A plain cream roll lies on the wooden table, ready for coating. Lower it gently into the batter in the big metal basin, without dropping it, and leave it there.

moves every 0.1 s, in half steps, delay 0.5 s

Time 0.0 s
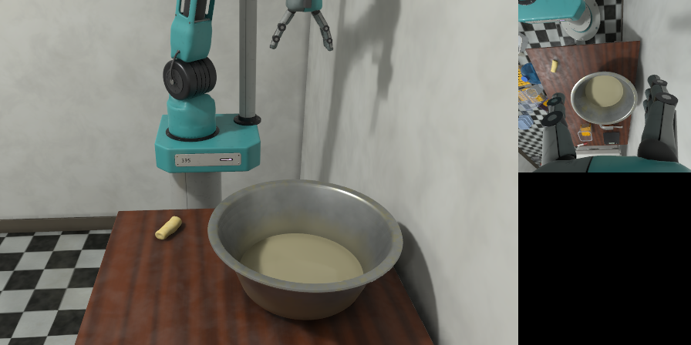C528 R525562526500600500600500508106t500436622i519562623m500562623r481562623

hold
R490508498t500503500i500496500m500496500r500496500
R474522493500502500500t500507500i500493500m500493500r500493500
R454540487500506500500t500510500i500490500m500490500r500490500
R438556482500510500500t500511499i500490499m500490499r500490499
R427564480500512500500t500509499i500490499m500490499r500490499
R421568478500512500500t500508500i500489500m500489500r500489500
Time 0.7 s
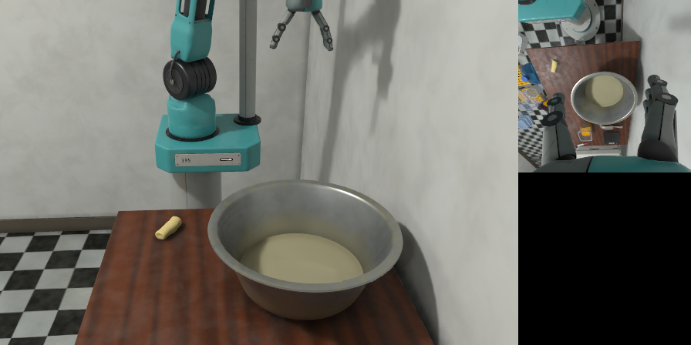C528 R525563526500600500600500508106t500436622i519562623m500562623r481562623

R419570478500512500500t500506500i500489500m500489500r500489500
R421574478500514500500t500506500i500488500m500488500r500488500
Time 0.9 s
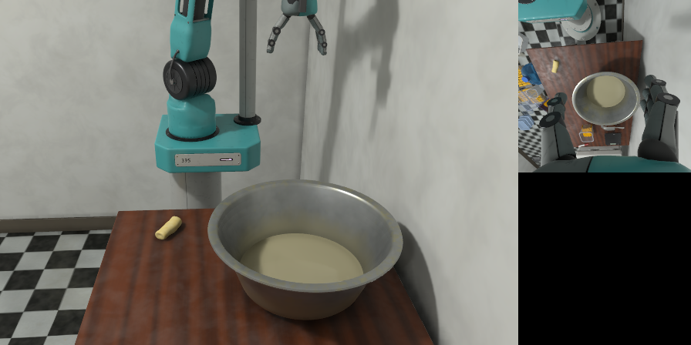C528 R522566525500600500600500507102t500441622i519557624m500557624r481557624

R423574478500516500500t500507500i500488500m500488500r500488500
R423574476500516500500t500508499i500495500m500495500r500495500
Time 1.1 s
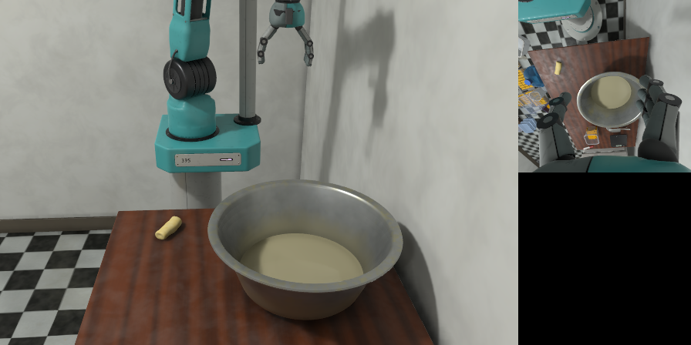C528 R514572523500600500600500503088t500447622i519550623m500550623r481550623

R423574476500516500500t500509499i500495500m500495500r500495500
R423576478500516500500t500510500
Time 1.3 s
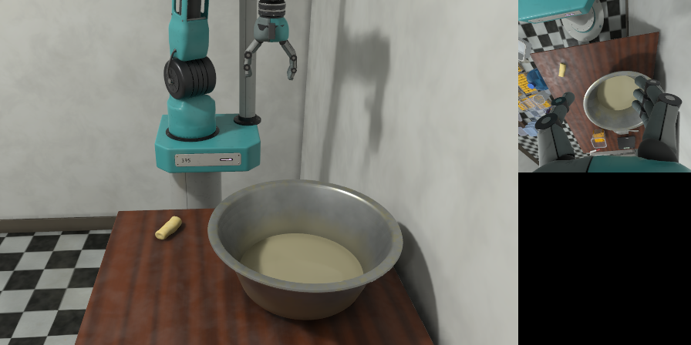C528 R505580520500600500600500498079t500451622i519544623m500544623r481544623

R425576478500514500500t500499500i500499500m500499500r500499500
R427578478500514500500t500508500i500494500m500494500r500494500
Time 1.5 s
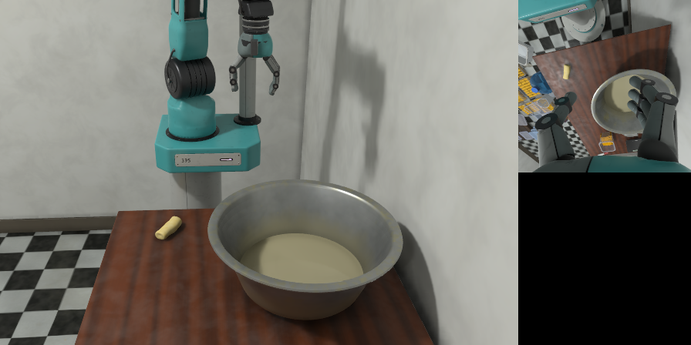C528 R497588518500600500600500493069t500454622i519537623m500537623r481537623

R429580480498516500500t500501500i500499500m500499500r500499500
R429582480498516502500t500505500
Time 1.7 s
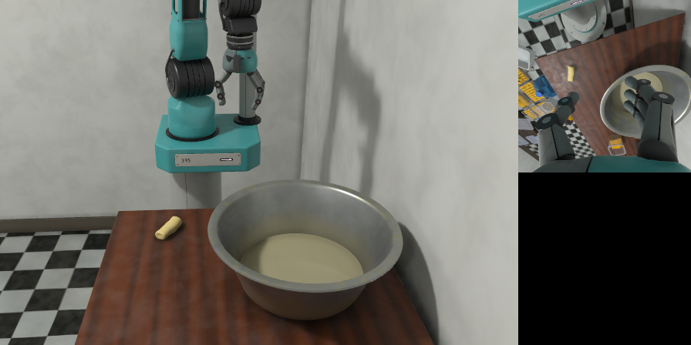C528 R486598514501600500599500485060t500459622i519533623m500533623r481533623

R431584480500514502500t500506500i500499500m500499500r500499500
R435586480500512500500t500503500i500501500m500501500r500501500
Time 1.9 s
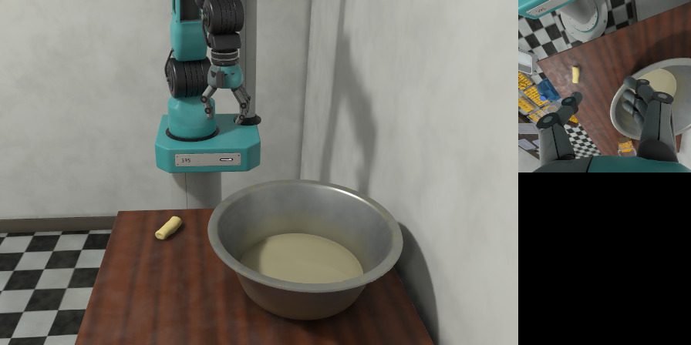C528 R478606512501600500598499480054t500463622i519532623m500532623r481532623

R440588482500512500500
R444592481500512500500
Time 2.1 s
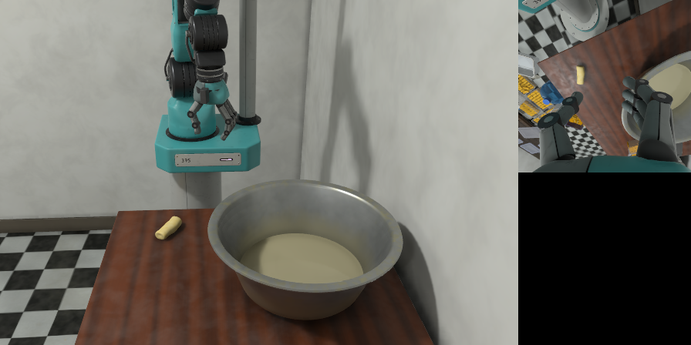C528 R472613510501600500597499476051t500464622i519530623m500530623r481530623

R452592485498508500500
R462592489
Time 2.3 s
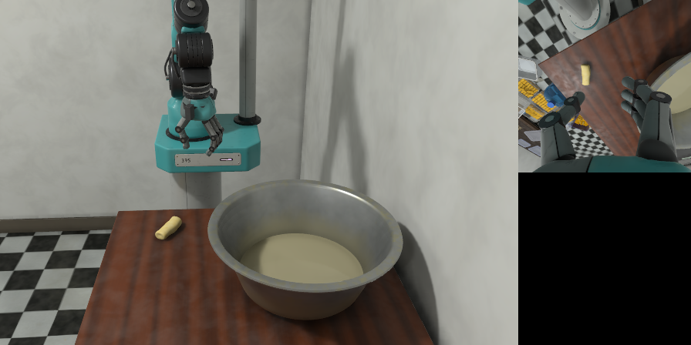C528 R464622508500600500596500471050t500465622i519530623m500530623r481530623

R476578493
R486558494
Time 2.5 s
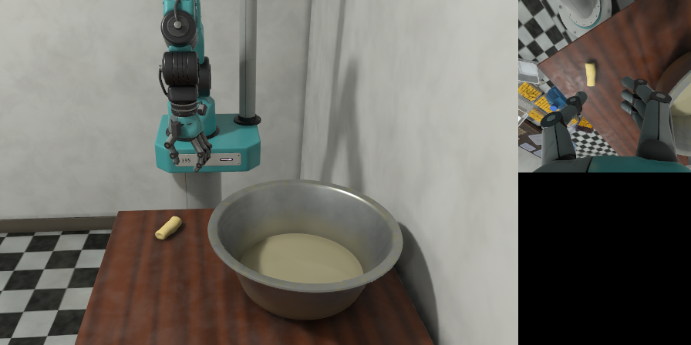C528 R457631506500600500594500466047t500468622i519530623m500530623r481530623

R494532498
R498512500
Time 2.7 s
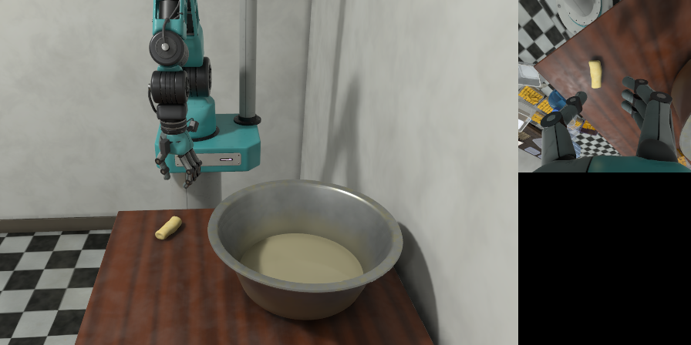C528 R451642504500600501593500463048t500468622i519530623m500530623r481530623

hold
hold
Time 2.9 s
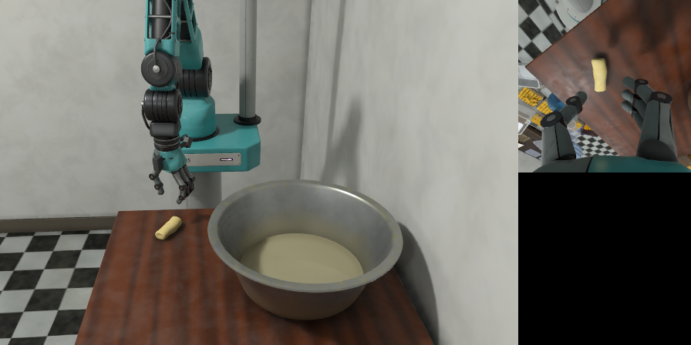C528 R447651503500600500593500462048t500468622i519530623m500530623r481530623

R502514500
R500532500
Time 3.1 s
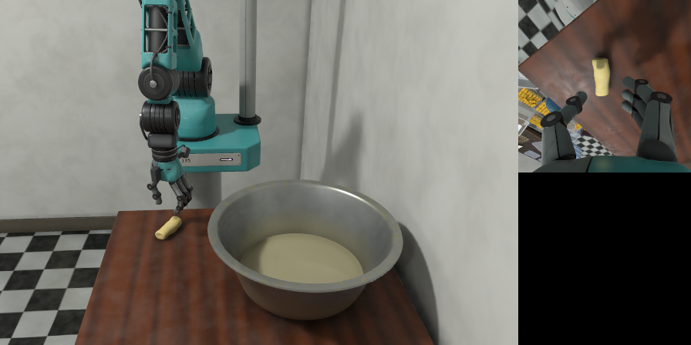C528 R446657503500600500593500462048t500468622i519530623m500530623r481530623

R500546500
R500552498
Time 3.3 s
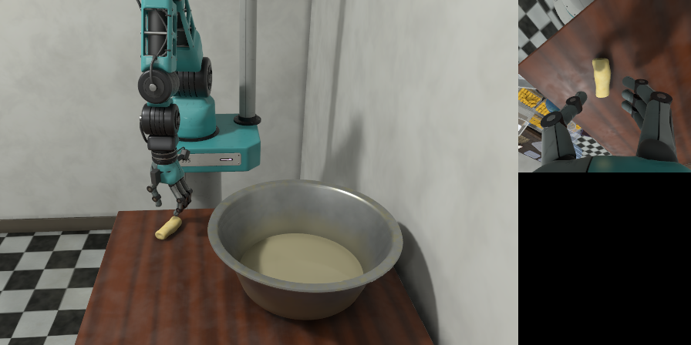C528 R446657503500600500593500462048t500468622i519530623m500530623r481530623

R500548500
R500540500
R500530500
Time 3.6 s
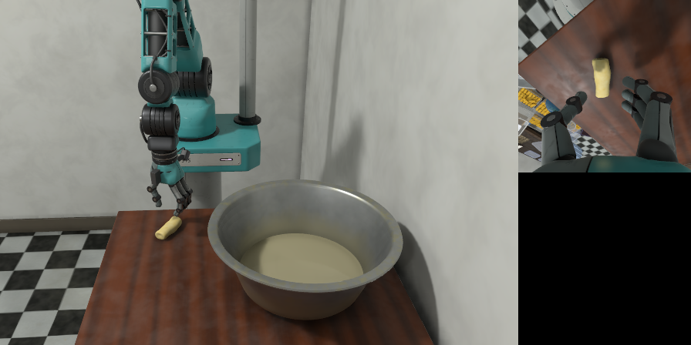C528 R446658503500600500593500462048t500468622i519530623m500530623r481530623

R500522500
R500510500
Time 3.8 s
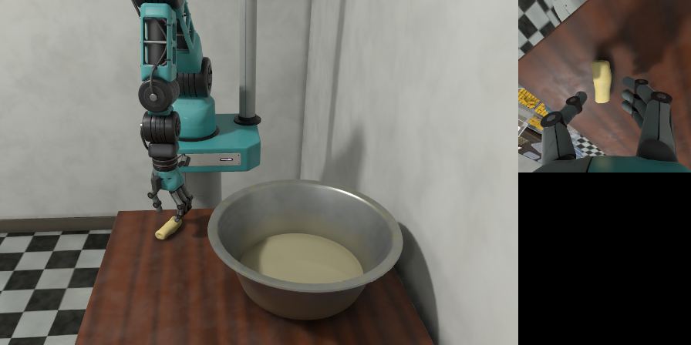C528 R446665503500600500593500462048t500468622i519530623m500530623r481530623

hold
hold
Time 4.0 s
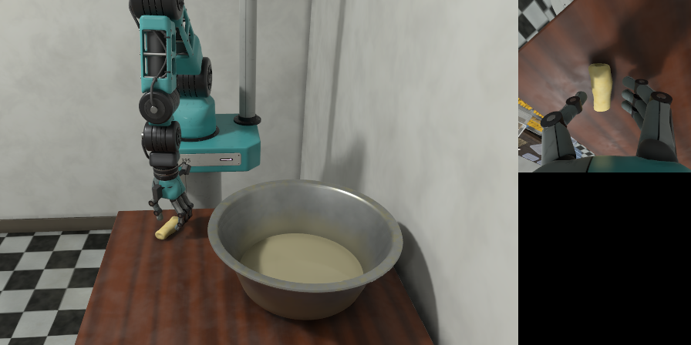C528 R446669503500600500593500462048t500468622i519530623m500530623r481530623

Rt500504500i500497500m500497500r500497500
Rt500507500i500493500m500493500r500493500
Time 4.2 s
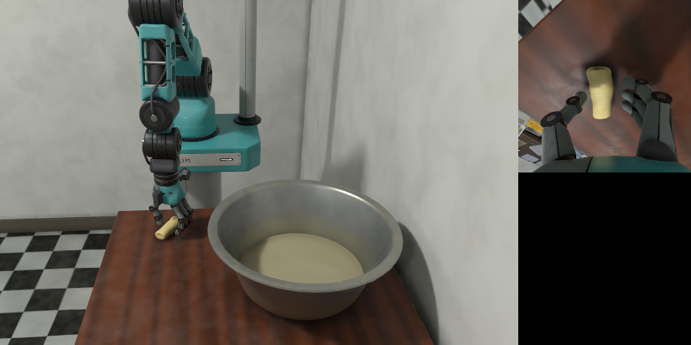C528 R446672503500600500593500462048t500468622i519530623m500530623r481530623

Rt500510500i500490500m500490500r500490500
Rt500512500i500488500m500488500r500488500
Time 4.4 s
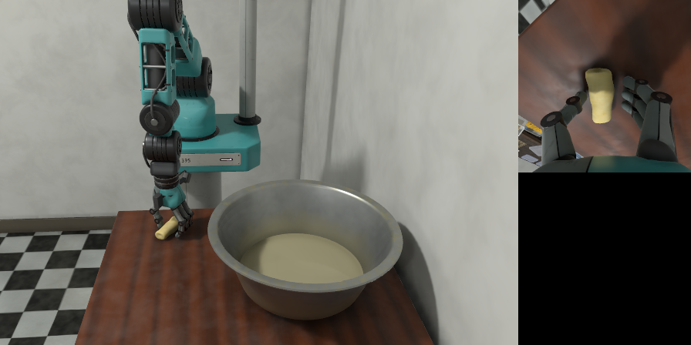C528 R446674503500600500593500463048t500468622i519530623m500530623r481530623

Rt500513500i500488500m500488500r500488500
Rt500503499i500499500m500499500r500499500
Rt500504499i500498500m500498500r500498500
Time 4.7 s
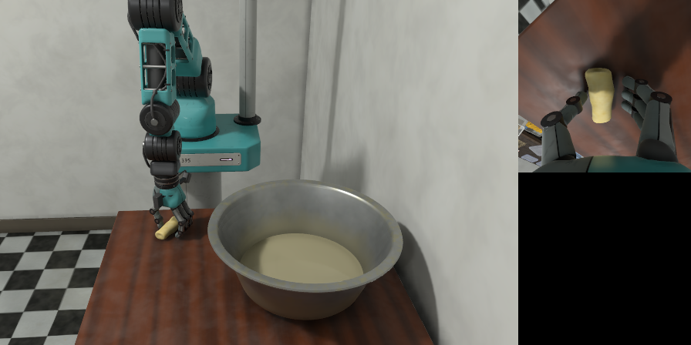C528 R446673503500600500593500463046t500469622i519529623m500529623r481529623

Rt500504498i500498499m500497499r500498499
R500494500t500505499
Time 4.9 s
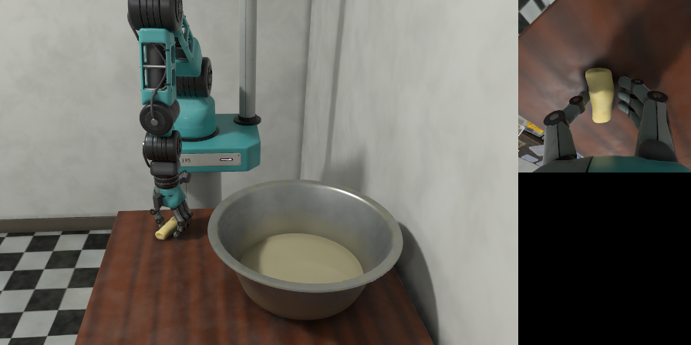C528 R446673503500600500593500463035t500474622i519523623m500523623r481523623

R500480500
R500460500r500499500
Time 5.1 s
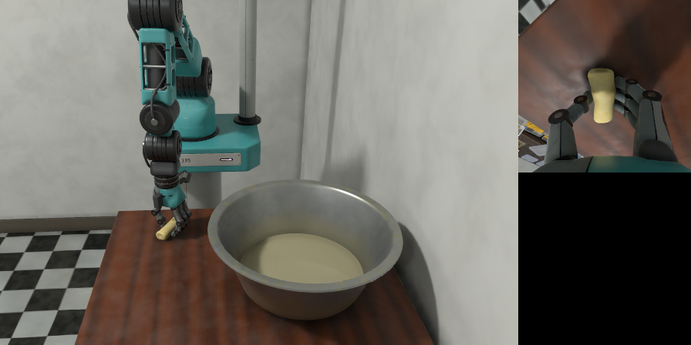C528 R446673503500600500593500463022t500480622i519517623m500517624r481517623

R500444500
R500442500
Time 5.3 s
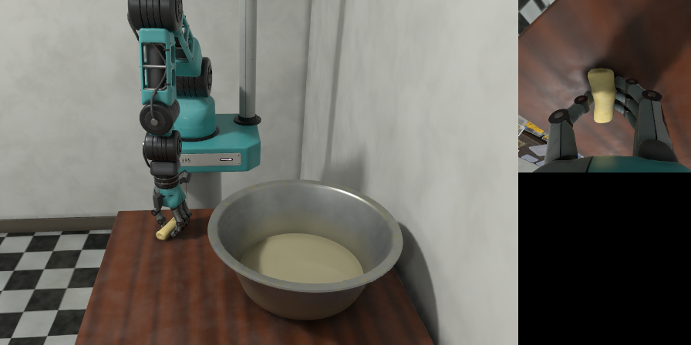C528 R446673503500600500593500463023t500481622i519518623m500518623r481517623

R500452500
R500468500
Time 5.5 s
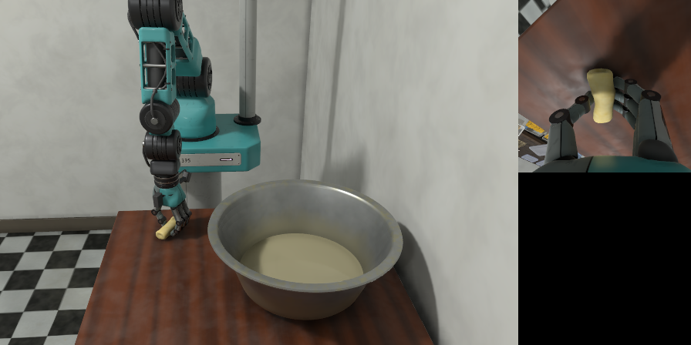C528 R446672503500600500593500463021t500482621i519517623m500517623r481516623

hold
hold
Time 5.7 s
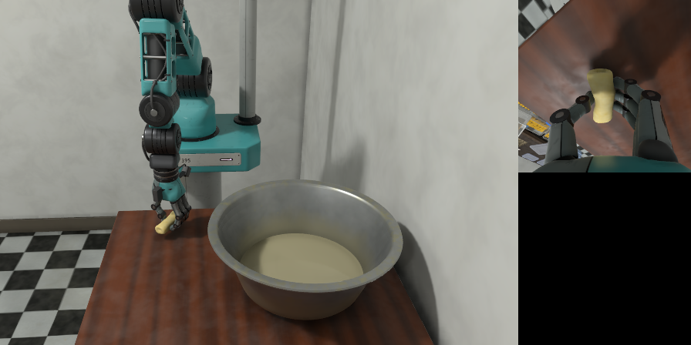C528 R446667503500600500593500462020t500482622i519517623m500517623r481516623

R500500500
hold
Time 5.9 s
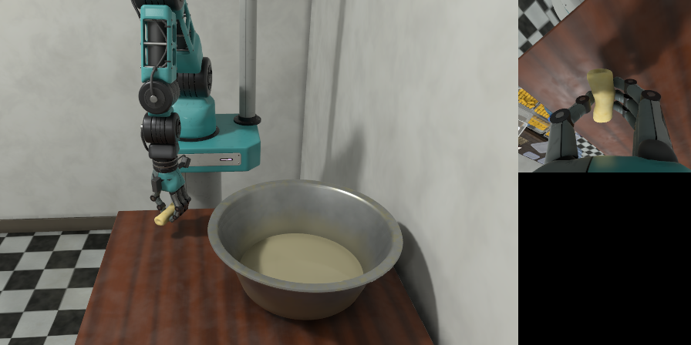C528 R446661503500600500593500462020t500482622i519517623m500517623r481516623

R502496498
R512482494
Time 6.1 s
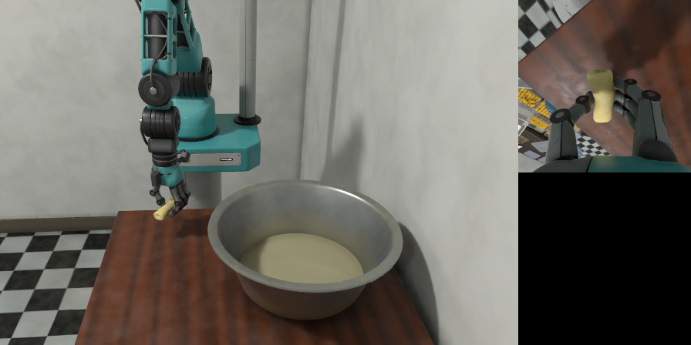C528 R446658503500600500593500462020t500482622i519517623m500517623r481516623

R524464487
R537442479
R551428471
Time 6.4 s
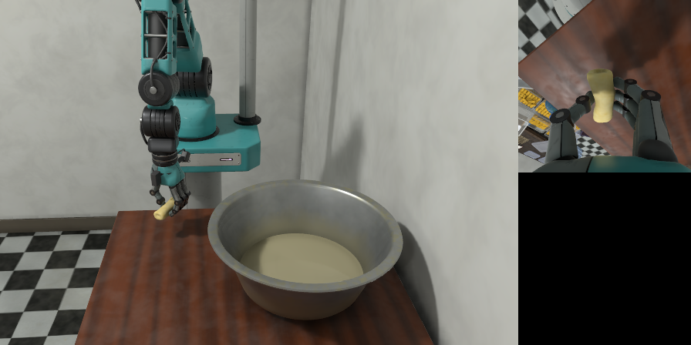C528 R446658503500600500593500462020t500482622i519517623m500517623r481516623

R561422464
R567424460
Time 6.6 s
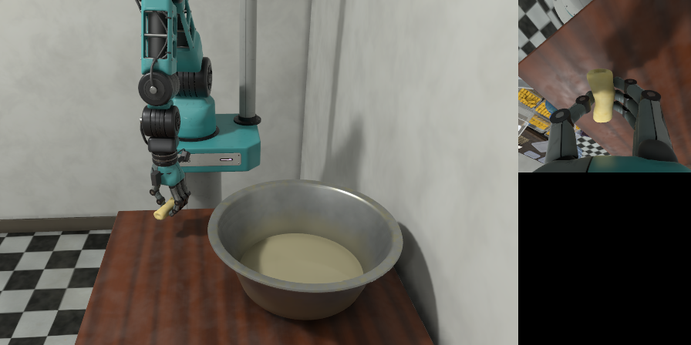C528 R446658503500600500593500462020t500482622i519517623m500517623r481516623

R573428458502500500500
R579436456
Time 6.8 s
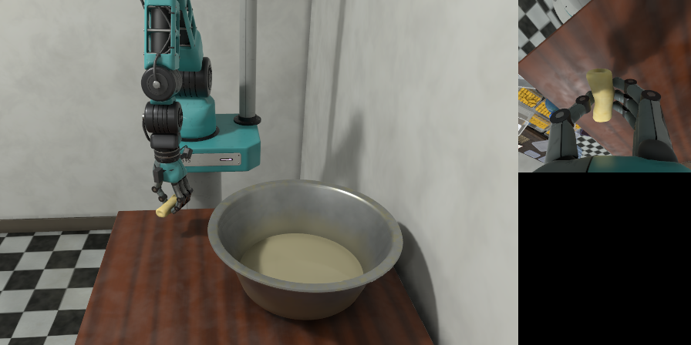C528 R449655501500600500593500462020t500482622i519517623m500517623r481516623

R583448452500498500500
R589460448
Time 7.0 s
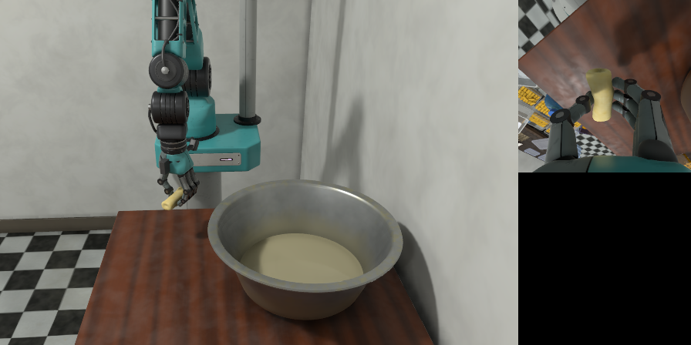C528 R456645497500600500593500462020t500482622i519517623m500517623r481516623

R593476446500500500500
R595490444
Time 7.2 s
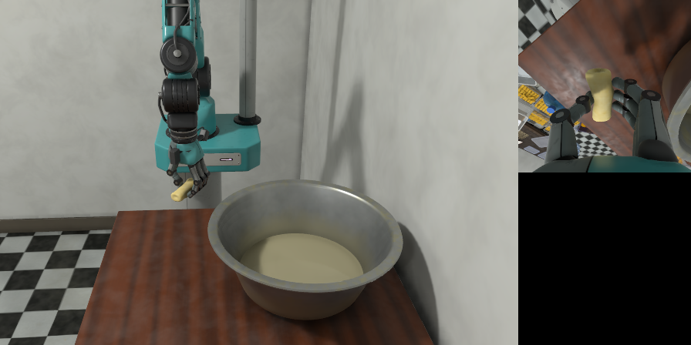C528 R461639494500600499592500462020t500482622i519517623m500517623r481516623

R593504444
R593516446
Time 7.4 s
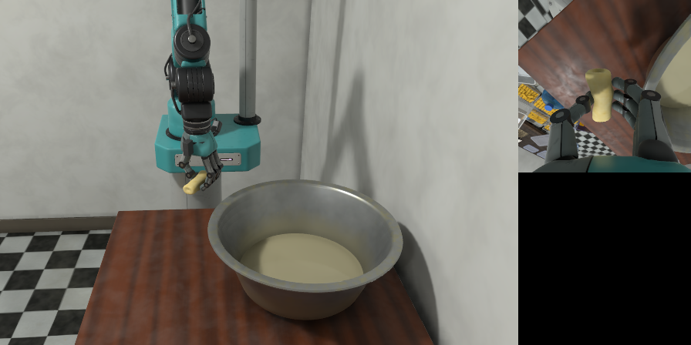C528 R470631489500600500592500462020t500482622i519517623m500517623r481516623

R591532448
R587546450
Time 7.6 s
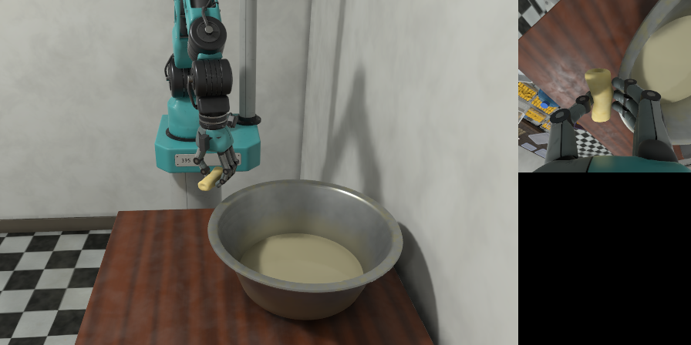C528 R480627484500600500593500463020t500482622i519517623m500517623r481516623

R575564454
R563578460
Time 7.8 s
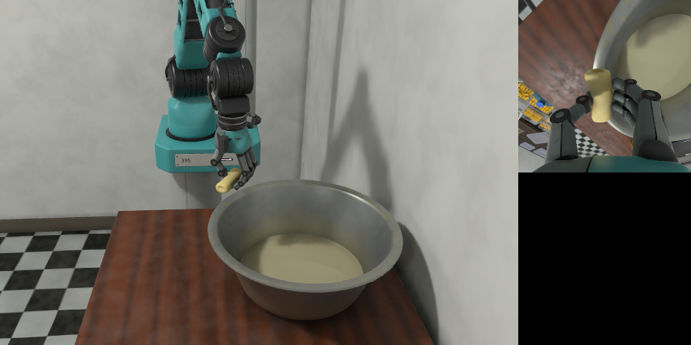C528 R493626476500600500593500462020t500482622i519517623m500517623r481516623

R551588469
R541590475
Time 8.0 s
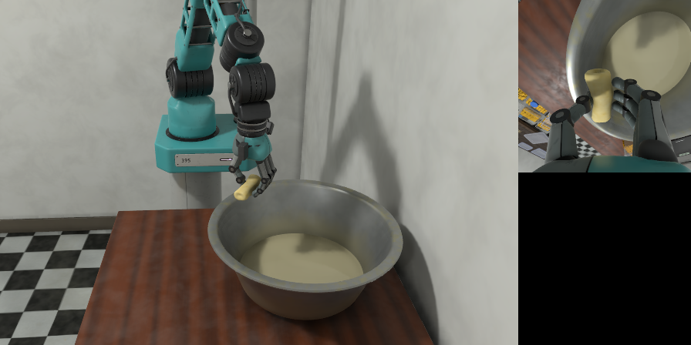C528 R500627472500600500592500462020t500482622i519517623m500517623r481516623

R532584483
R520574489
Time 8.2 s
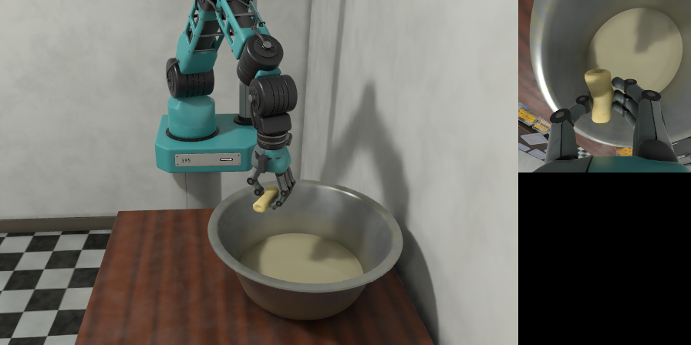C528 R510632467500600500593500462020t500482622i519517623m500517623r481516623

R512560492
R508548494500500500500
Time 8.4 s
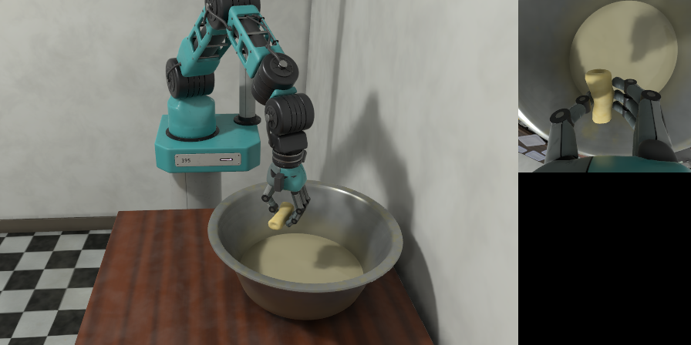C528 R517641462500600500593500462020t500482622i519517623m500517623r481516623

R504538498
R502530500
